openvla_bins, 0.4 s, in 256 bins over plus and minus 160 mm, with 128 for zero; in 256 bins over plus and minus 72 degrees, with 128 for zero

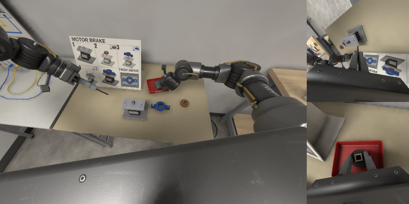R 33 -127 751, -27 -11 96, 91 -36 22, 35. L -272 -68 494, 60 41 68, -60 -33 73, 5. Base. Head -8 59. Camera 1467, 0 -51 -86

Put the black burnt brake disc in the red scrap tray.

132 119 104 128 127 126 96 128 128 128 128 128 128 0 128 128 128 128 128
